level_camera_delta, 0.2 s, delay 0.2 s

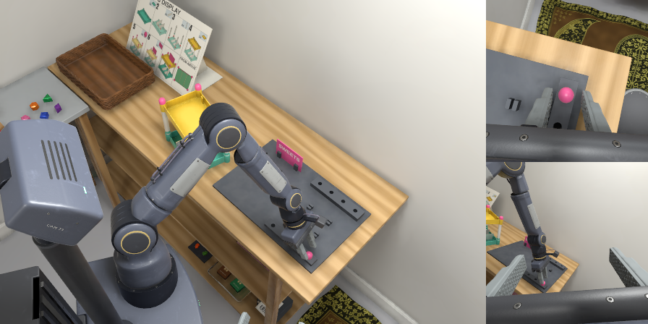R 53 881 295, 37 7 93, 85 -43 -31, 110. L 194 1270 650, 35 90 -26, -59 -1 -81, 37. Base. Camera 1327, 0 79 61, 100 0 0

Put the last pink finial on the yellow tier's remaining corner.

R500500500500500500500 L504518497500500500500 B500500500
